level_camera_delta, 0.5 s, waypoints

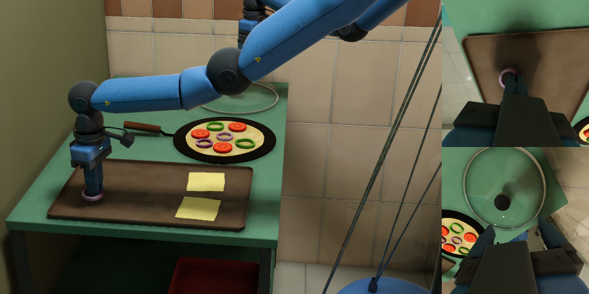R 99 648 1851, 0 100 0, 59 0 81, 94. L -288 754 1254, 0 100 0, 36 0 93, 5. Base. Camera 786, 0 46 89, 100 0 0

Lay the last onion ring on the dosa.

R500500500 L573463565500502500502 B500500500
